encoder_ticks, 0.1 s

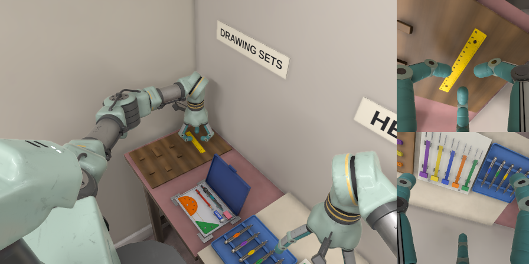R joints 98 12 -90 92 -119 112 133, 482 9 895, 0 0 -100, 0 100 0, 142, tips 0 -82 147, 71 41 147, -71 41 147. L joints 57 63 -58 54 -133 100 21, 471 623 703, 0 0 -100, 43 90 0, 37, tips 0 26 133, 23 -13 133, -23 -13 132. Torso joints 244. Base. Camera 139 -168 1505, 29 68 -67, 91 -41 -2
3164,2182,1028,3090,697,3322,3566,142,0,-82,147,71,41,147,-71,41,147,2698,2768,1391,2658,530,3186,2282,37,0,26,133,23,-13,133,-23,-13,132,244,0,0,2048

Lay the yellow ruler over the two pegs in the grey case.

3164,2182,1028,3089,697,3322,3566,142,0,-82,147,71,41,147,-71,41,147,2687,2765,1394,2658,534,3175,2288,37,0,26,133,23,-13,133,-23,-13,132,244,0,0,2048
